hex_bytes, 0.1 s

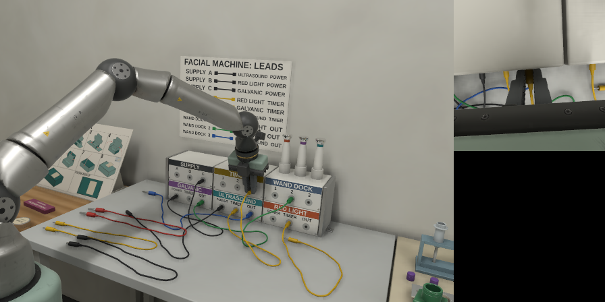R 91 396 1100, 15 94 30, 89 0 -45, 11. Base. Camera 509, 1 25 97, 100 -4 0

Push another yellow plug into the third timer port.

80F806808800800800FF8800800800
